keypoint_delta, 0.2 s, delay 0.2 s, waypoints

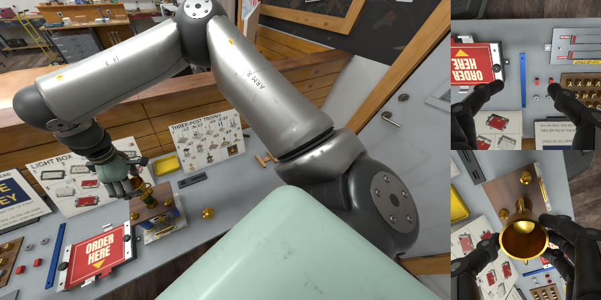R -300 446 238, 2 100 -1, 16 -2 -99, 51, tips 0 -37 145, 23 25 146, 0 32 146, -23 21 146. L -674 523 -40, 1 100 0, -94 0 -34, 55, tips 0 37 145, 23 -102 129, 0 -36 147, -23 -103 129. Base. Camera 784, 0 75 66, 100 0 0

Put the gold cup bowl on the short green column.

R501500505548500463445499523t500516497i500489497m500492499r500494498 L500500500496499498504500501t500500500i500501500m500500500r500501500 B500500500
